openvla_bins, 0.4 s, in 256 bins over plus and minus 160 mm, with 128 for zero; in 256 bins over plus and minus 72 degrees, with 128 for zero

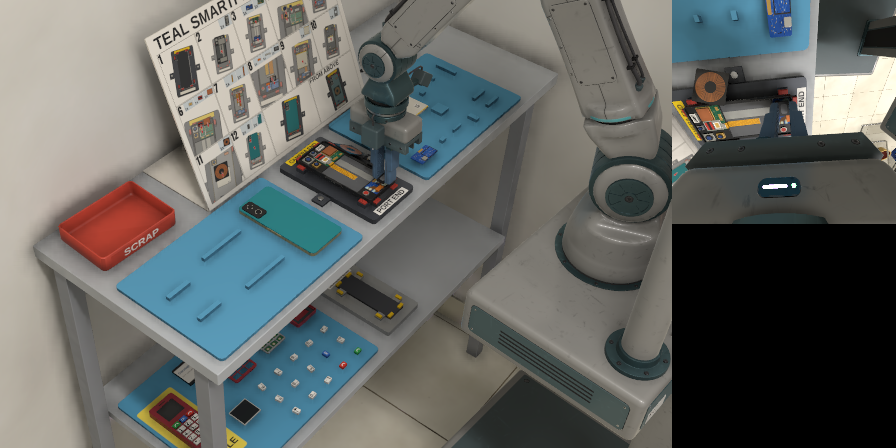R 80 -84 1680, 1 76 65, 78 40 -48, 14. Base. Camera 1134, 4 -72 -69

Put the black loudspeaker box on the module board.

128 126 125 128 128 128 23 128 128 128
